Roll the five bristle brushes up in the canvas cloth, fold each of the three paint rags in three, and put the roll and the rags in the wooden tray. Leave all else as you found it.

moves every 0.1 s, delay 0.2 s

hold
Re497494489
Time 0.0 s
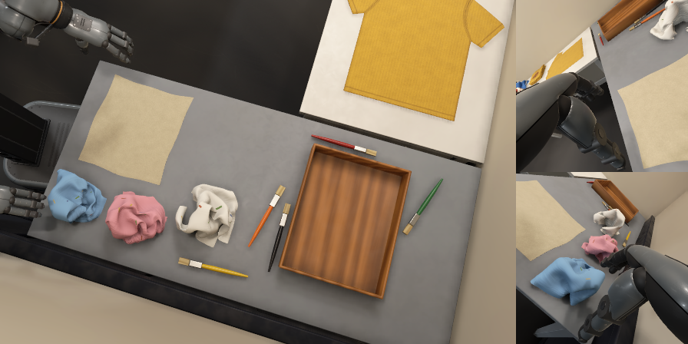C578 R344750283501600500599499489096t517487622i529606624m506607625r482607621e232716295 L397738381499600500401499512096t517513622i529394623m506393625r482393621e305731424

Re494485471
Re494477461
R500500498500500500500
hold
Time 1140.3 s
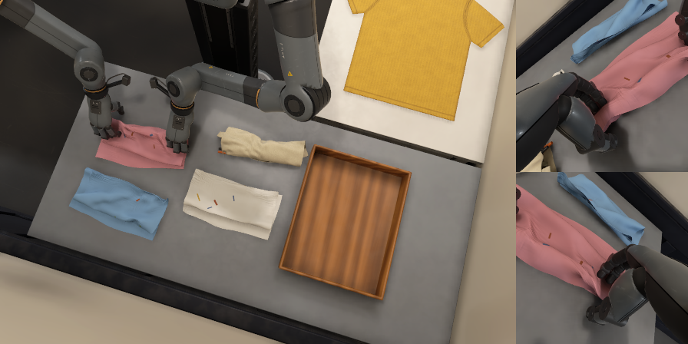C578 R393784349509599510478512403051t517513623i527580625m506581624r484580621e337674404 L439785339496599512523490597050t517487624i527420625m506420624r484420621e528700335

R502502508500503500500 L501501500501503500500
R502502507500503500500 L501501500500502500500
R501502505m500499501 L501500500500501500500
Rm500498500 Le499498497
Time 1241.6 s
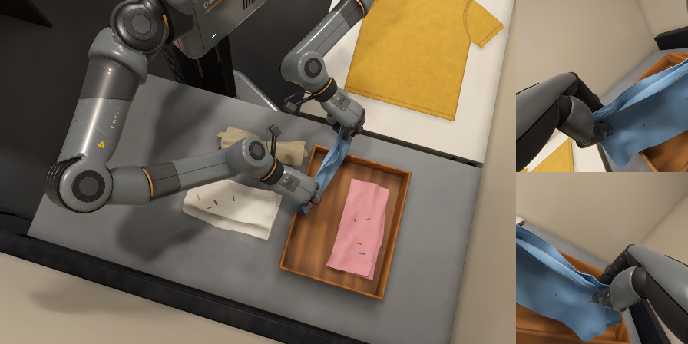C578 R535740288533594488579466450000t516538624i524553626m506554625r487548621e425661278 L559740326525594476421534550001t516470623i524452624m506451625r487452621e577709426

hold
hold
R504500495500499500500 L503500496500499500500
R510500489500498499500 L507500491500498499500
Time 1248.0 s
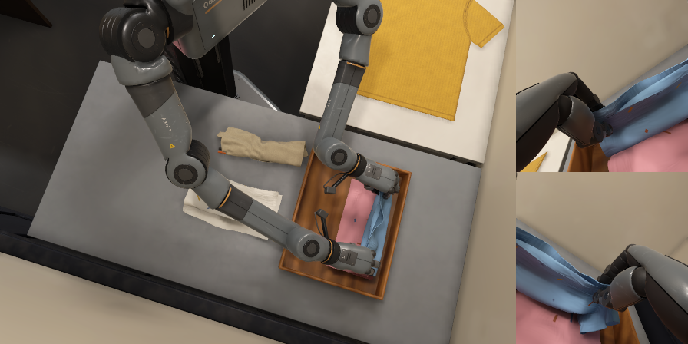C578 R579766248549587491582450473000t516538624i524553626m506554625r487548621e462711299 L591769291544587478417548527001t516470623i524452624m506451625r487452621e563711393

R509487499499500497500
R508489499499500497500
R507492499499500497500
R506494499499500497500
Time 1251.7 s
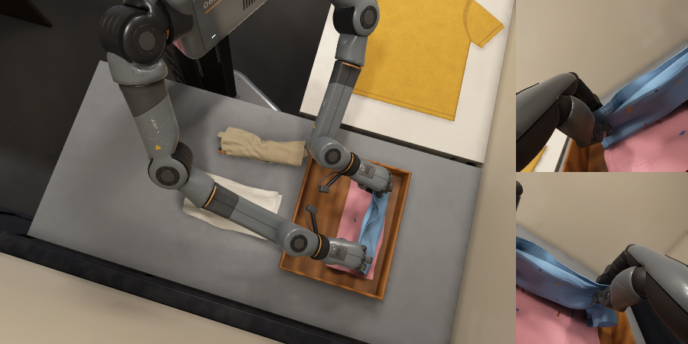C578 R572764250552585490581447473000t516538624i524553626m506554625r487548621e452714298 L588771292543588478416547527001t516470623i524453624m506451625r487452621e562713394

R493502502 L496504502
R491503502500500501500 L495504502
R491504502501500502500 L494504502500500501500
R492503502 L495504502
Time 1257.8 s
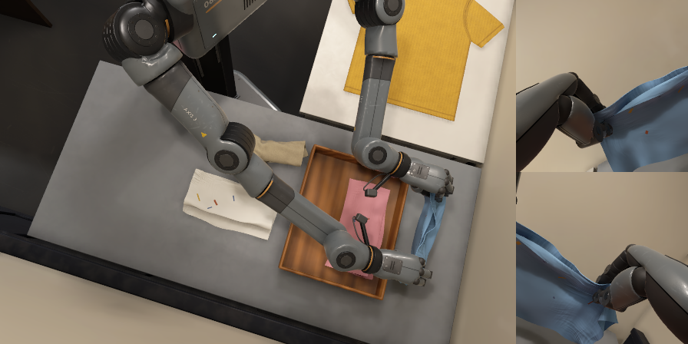C578 R603742243564576487572435477000t516538624i524552626m506554625r487548621e487699305 L617742285560575473428566523001t516470623i524452624m506451625r487452621e573701392

hold
hold
hold
hold
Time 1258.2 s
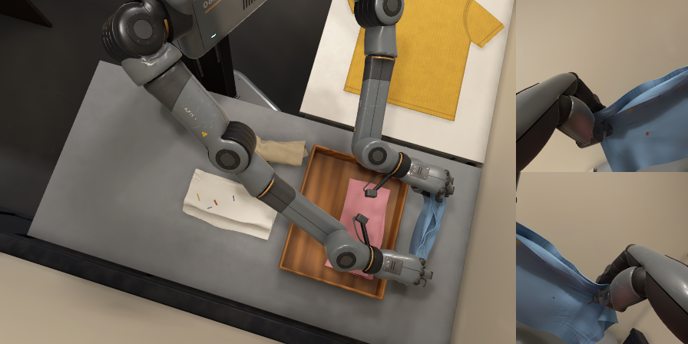C578 R602741242564576487572435476000t516538624i524552626m506554625r487548621e488699305 L617742285560575473428566523001t516470623i524452624m506451625r487452621e572701392

hold
hold
hold
hold
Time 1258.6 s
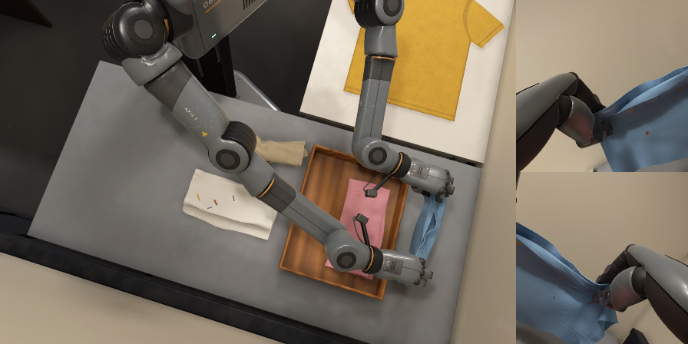C578 R602741242564576486572435476000t516538624i524552626m506554625r487548621e488699305 L617742285560575473428566523001t516470623i524452624m506451625r487452621e572701392

R500501500 L500501500
R500507500e503507503 L500507500e502506500
R500515500e501517502 L500515501e502514501
R500522500e501521501 L500521500e501521501
R500521499e501521500 L500521500e500521501
R500518499e499520499 L500518500e501519501
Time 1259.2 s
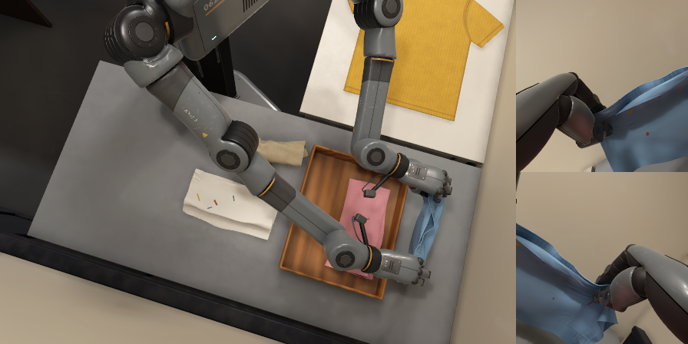C578 R602745242564576486572435476000t516538624i524552626m506554625r487548621e489702306 L616746285560575473428566523001t516470623i524452624m506451625r487452621e573704392

R499510500e499513499 L500510500e501512501
Re499504500
hold
hold
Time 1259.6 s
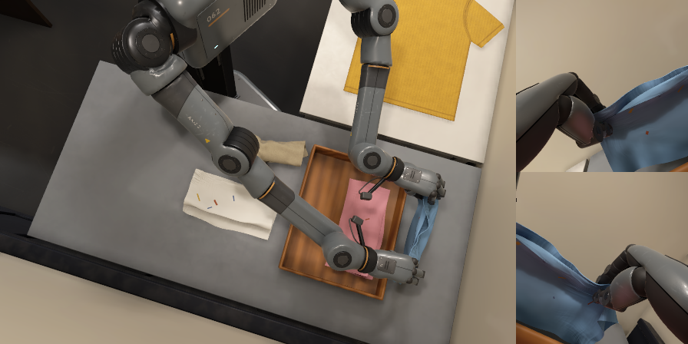C578 R603753242564576486572435476000t516538624i524552626m506554625r487548621e489710306 L617753285560575473428566523001t516470623i524452624m506451625r487452621e573712392

R500501500
hold
hold
hold
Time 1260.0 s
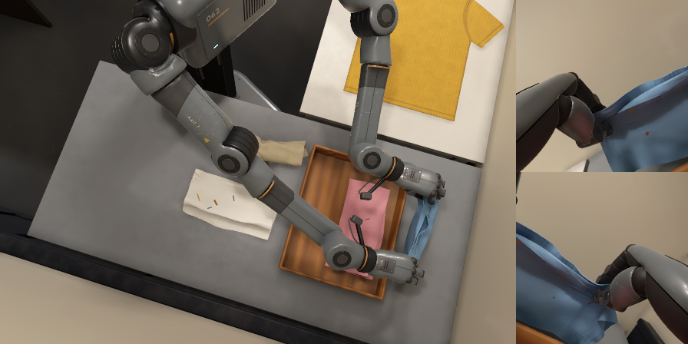C578 R602753242564576486572435476000t516538624i524552626m506554625r487548621e489710306 L617753285560575473428566523001t516470623i524452624m506451625r487452621e573712392

R499501500 L498502501
R498504500 L497504501501501501500
R496507501500500501500 L497507501501501502500
R495509501501500502500 L496508501501500503500
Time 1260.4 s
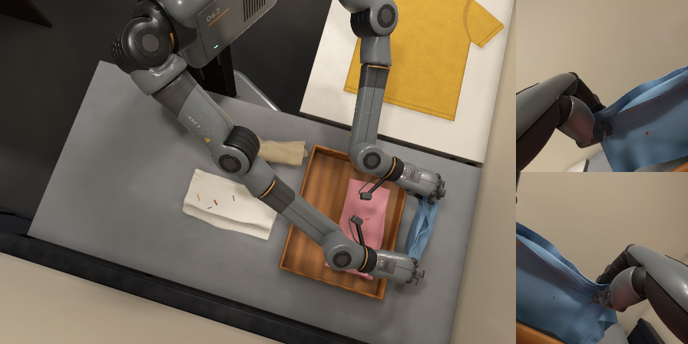C578 R602753242564576486572435476000t516538624i524552626m506554625r487548621e489709306 L616754285560575473428566523001t516470623i524452624m506451625r487452621e573712392

R494510500501500503500 L494509501501500503500
R492509500501500503500 L493508502501500503500
R490506500501500503500 L490507503501500503500
R488503501 L488504503501500503500
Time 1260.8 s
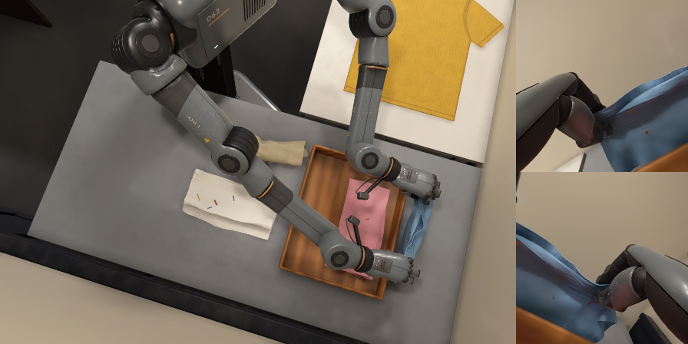C578 R601757242562578487574437476000t516538624i524552626m506554625r487548621e488711306 L614757285557578474426563525001t516470623i524452624m506451625r487452621e572713392

R486502503500500502500 L487502503501500502500
R485502503501500503500 L487501503501500502500
R486502502501500503500 L486502503501500503500
R486502502501500502500 L487503504501500503500
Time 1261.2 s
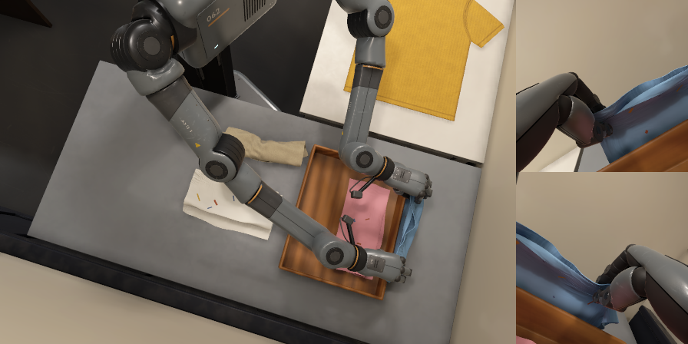C578 R596759243559580488576440475000t516538624i524553626m506554625r487548621e479716302 L609759287554580475423559526001t516470623i524452624m506451625r487452621e571715393

R486502503501500502500 L487502504501500502500
R486502503501500503500 L487502503501500502500
R487503502 L487504503501500502500
R487505502501500502500 L488506503501500502500
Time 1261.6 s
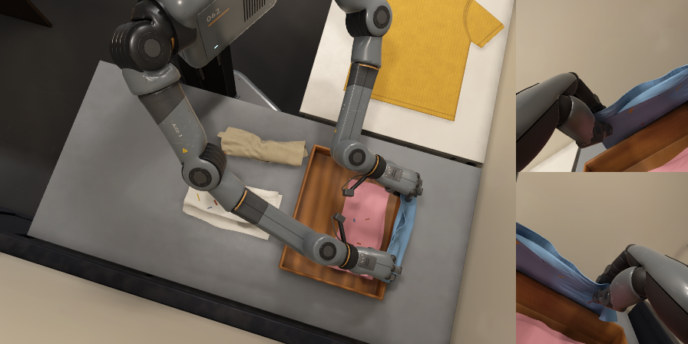C578 R590760245556582489578444474000t516538624i524553626m506554625r487548621e469718298 L603760288551583476421556526001t516470623i524452624m506451625r487452621e571716394

R487507502501500502500 L488507504501500502500e499502501
R489507502501500502500 L489507504500500502500
R489507503500500502500 L490507503500500502500
R488507502500500502500 L489507503501500502500
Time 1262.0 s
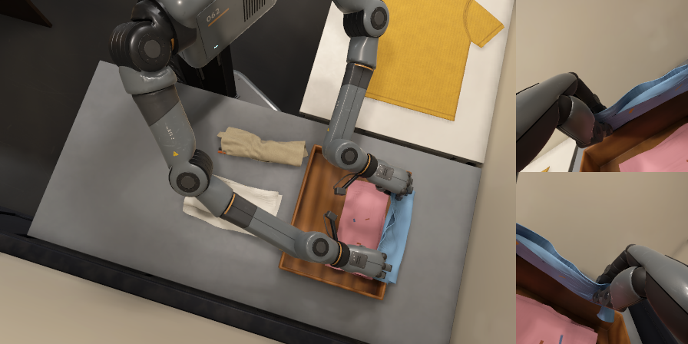C578 R584762246553584490580447473000t516538624i524553626m506554625r487548621e462718295 L598763289548585477420553527001t516470623i524452624m506451625r487452621e570718395

R491505502 L491506503501500502500
R494503501501500501500 L494504502
L498502502
hold
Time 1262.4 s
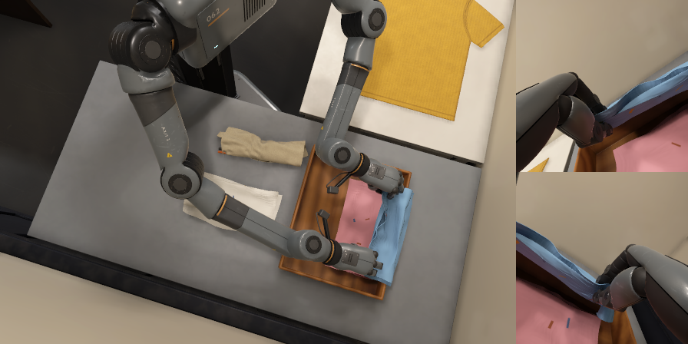C578 R579766247551586490581449473000t516538624i524553626m506554625r487548621e458718293 L593766290545586478418550527001t516470623i524452624m506451625r487452621e568719395

hold
hold
hold
hold
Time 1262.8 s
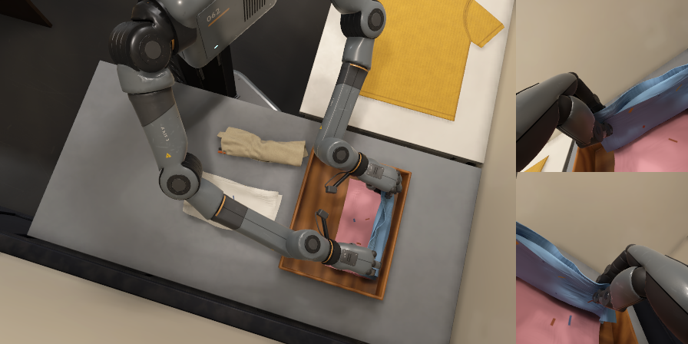C578 R579766247550586491582449473000t516538624i524553626m506554625r487548621e457718293 L593766291545586478418550527001t516470623i524452624m506451625r487452621e568720396

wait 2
L500500500
R499500500
R497502500 L497502501
R495504501500500501500 L495505502500500501500
R493507502 L493507502
R491508502500500501500 L491508502501500501500
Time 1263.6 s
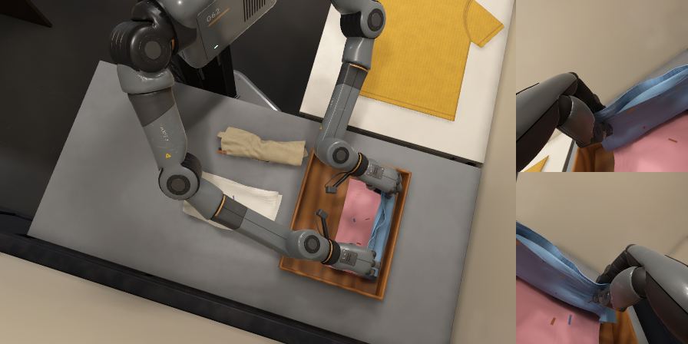C578 R578766247550586491582450473000t516538624i524553626m506554625r487548621e457718293 L592767291545586478418550527001t516470623i524452624m506451625r487452621e568720395

R490509502501499502500 L490509503501500502500
R491509502 L491510503
R491510502500500501500 L491510503500500501500
R491509502500500502500 L491509503500500501500
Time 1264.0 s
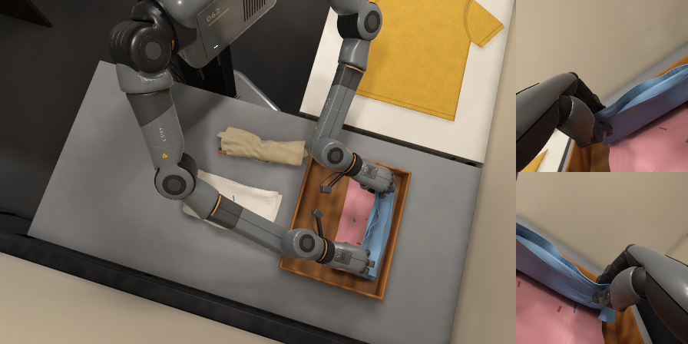C578 R575770248548587491583451473000t516538624i524553626m506554625r487548621e454718293 L589770291543588479417548528001t516470623i524452624m506451625r487452621e566721396

R491508502 L491508503501500502500
R491508502501500501500 L492508503
R491508502501500502500 L492508503500500502500
R492507502 L493508503500500502500e500501501
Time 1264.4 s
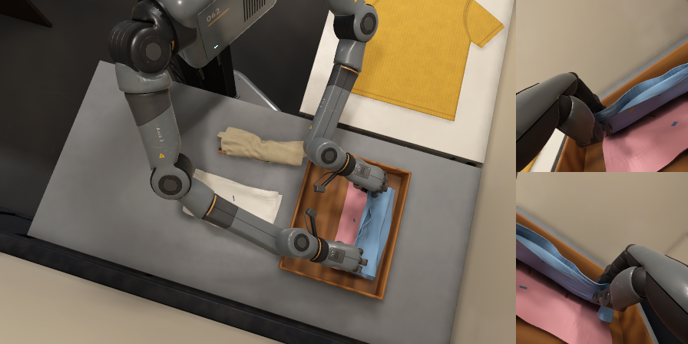C578 R571774249546588492584453473000t516538624i524553626m506554625r487548621e451720293 L585774293541589479416546528001t516470623i524452624m506451625r487452621e564723396

R493506502500500502500 L494507503501500502500
R494506502501500502500 L495506503501500502500
R495505501501500502500 L494506502501500502500
R495504501501500502500 L495505502
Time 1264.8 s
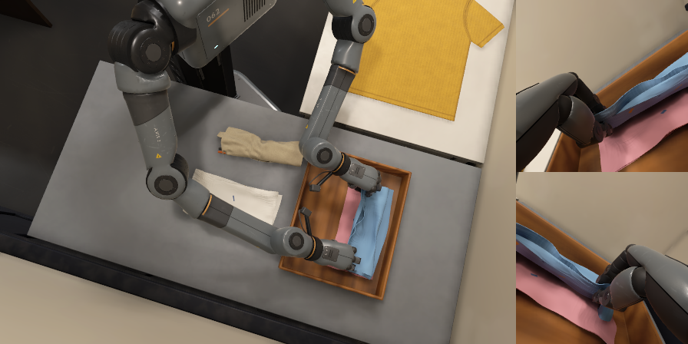C578 R567777250544589492585456472000t516538624i524553626m506554625r487548621e449720293 L581778294539590480414544528001t516470623i524452624m506451625r487452621e563724396

R496503501 L497504502500500501500
R497502500500500501500 L498502501500501501500
L499501501
hold
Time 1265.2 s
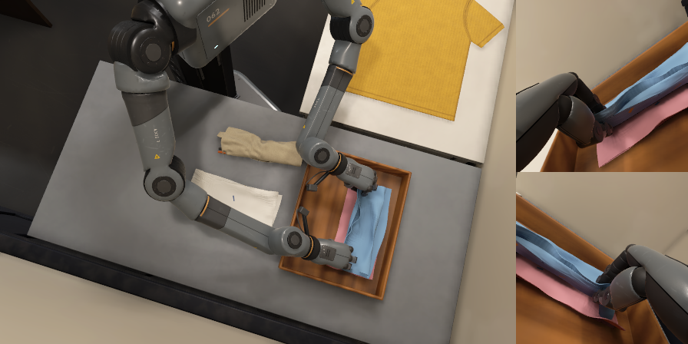C578 R565779251542591494586458472000t516538624i524553626m506554625r487548621e447719292 L579780294537591481414541528002t516470623i524453624m506451625r487452621e562725396

hold
hold
R499500501502500505500 L498500501502500505500
R498501502503500510500t503522491i499487495m500496497r500504501 L496502502503500510500t503481494i499508496m500504497r500495500
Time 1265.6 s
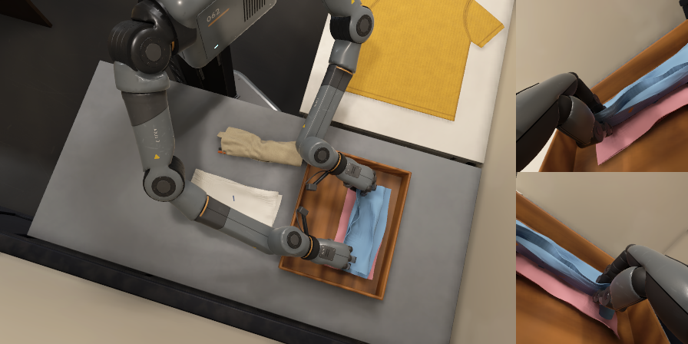C578 R565780251541591494586459472000t516538624i524553626m506554625r487548621e447719292 L579781294536591480414541529002t516470623i524452624m506451625r487452621e562725396

R497500500504500511500t501501498i501506500m500510500r499514501 L496502502504500512500t501497499i501490502m500487500r498482502
R496500500504500511500t501481500i502523500m500523500r498526502 L497502502504500511500t501513501i503473502m500471502r498472501
R497499500504500511500t501474500i502526499m500519500r498527500e518461485 L497500501504500510500t500519501i503470500m500476500r497472500
R497499500503500510500t500476500m500516499r498517499 L496499501503500509500t500518501i502476499m500486498r499484498
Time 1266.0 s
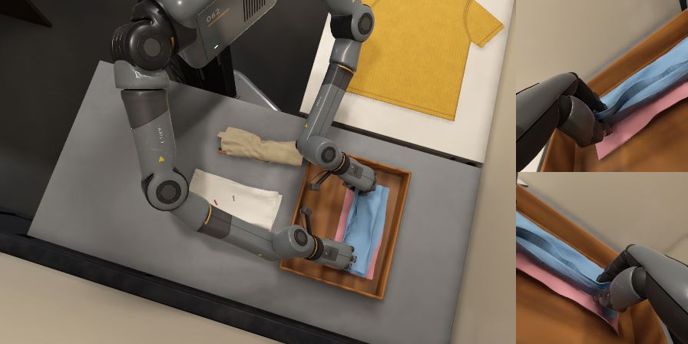C578 R564781252529596498591472470002t516539623i524556626m506559625r487557622e450707285 L577782295523596485409527531006t517468622i524447625m506444625r486441623e563726397

R497499501503500508500t500489500r499509498 L497499501503500508500t500509500i501490499m500492498
R497499500503500507500t500497500m500505500 L498500501503500508500t500503500
R497499500502500506500 L497499501502500506500
R497498501501500504500 L496499501501500504500
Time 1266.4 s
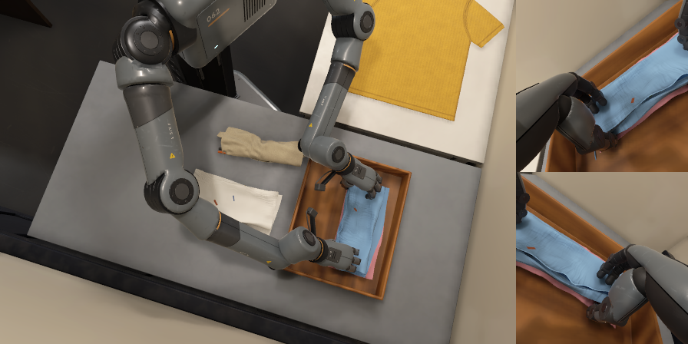C578 R562781252516599503594486469049t517513624i527580625m506579624r485579621e457694280 L575782296510599490406513532049t517487623i527420625m506422624r484420621e563725398

R497499502501500503500 L497499501t500499500
R497499501501500503500 L497499501501500502500
R497500501501500503500 L497499501501500503500
R498499501501500503500 L497500501501500503500
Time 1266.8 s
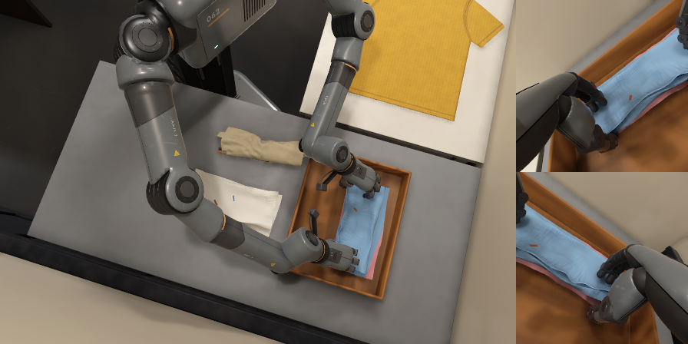C578 R560780252510599504595492468050t517513624i527580625m506580625r484580621e460689279 L574782296505600491405507532051t517487624i527420625m506420625r484420621e563725398

R498499502501500503500 L497500501501500503500
R497499501 L497500501
R497500501500499502500 L497499502501500502500
R497500501501500503500 L497499502501500503500e502497500
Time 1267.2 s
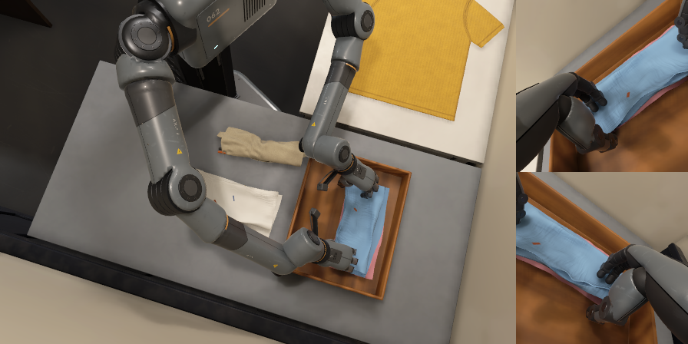C578 R559780253505600506595497468050t517513624i527580625m506580625r484580621e462686279 L572781297500600493405502532050t517486623i527420625m506420625r484420621e563726398

R498499501501500503500 L498500501e502497500
L499500501500500502500
R499500501500500501500
hold
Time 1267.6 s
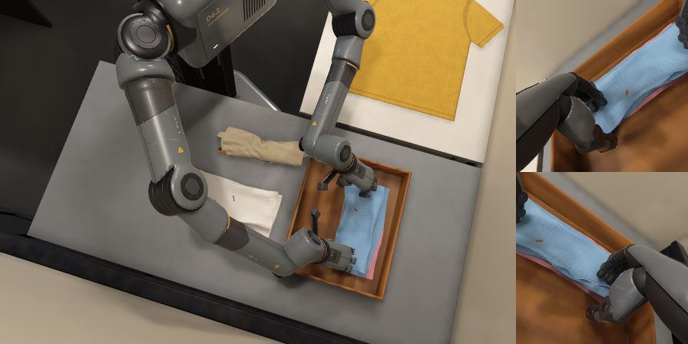C578 R557780253502600507595500469050t517513624i527580625m506580625r484580621e463684279 L571781297497600494405499532050t517486623i527420625m506420625r484420621e564725398

hold
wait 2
R498500501 L498499500
R496499502501500501500 L497498501
R493498502 L495498502501500501500
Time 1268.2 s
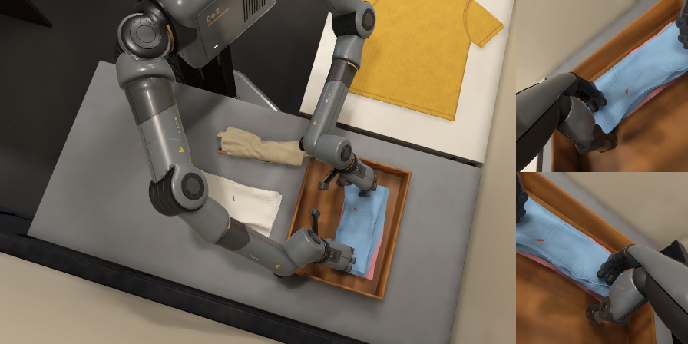C578 R557780253501600507595501469050t517513624i527580625m506580625r484580621e463683279 L571781297496600494405498532050t517486623i527420625m506420625r484420621e564725398

R492498503 L494497502
R491496503 L493495502
R491495503 L493493503499500499500
R491494503499500499500 L493492503499500498500
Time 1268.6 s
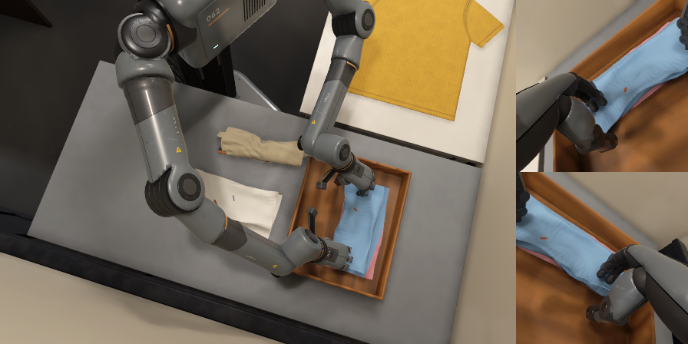C578 R554780254500600507595502469050t517513624i527580625m506580625r484580621e461682278 L569780298495600495405497532050t517486623i527420625m506420625r484420621e563725399

R491492504499500498500 L492491503500500498500
R489488504499501497500 L490488505499501497500
R487485505499502496500 L487485507498502496500
R485482506498503495500 L485483508498503495500
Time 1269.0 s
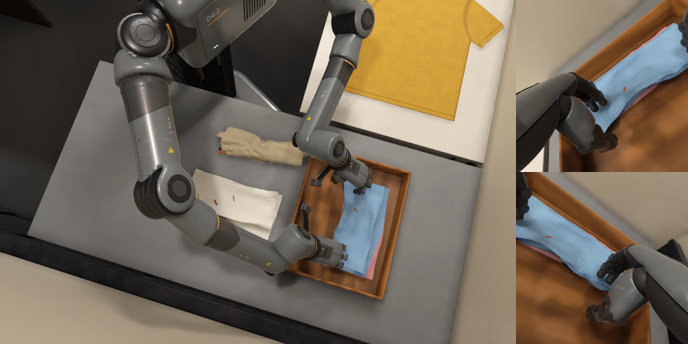C578 R551778255501600507595501469050t517513624i527580625m506580625r484580621e457677277 L566778299497600494405499532050t517486623i527420625m506420625r484420621e563726399

R485479507498504495500 L483481509499504495500
R485478508498505495500 L483481510499505495500e505499505
R486480507498504495500e482478501 L484482509498504495500e505498505
R488484505499503496500 L487486508498503496500e503499503
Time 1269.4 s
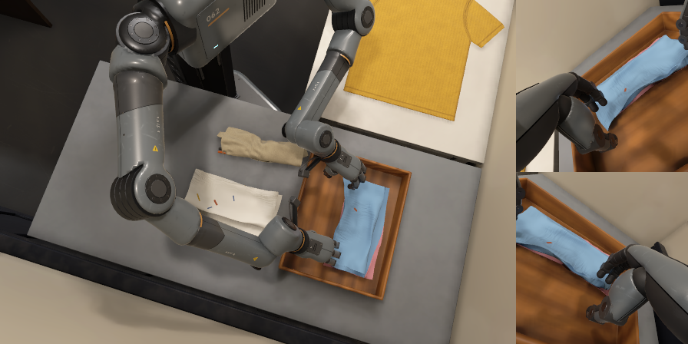C578 R544769258509600503593493464050t517513624i527580625m506580625r484580621e450668275 L560769302504600491407507536050t517486623i527420625m506420625r484420621e564727402

R490489503500502497500 L490490505499502497500
R496494502500501498500 L494495502500502499500
hold
hold
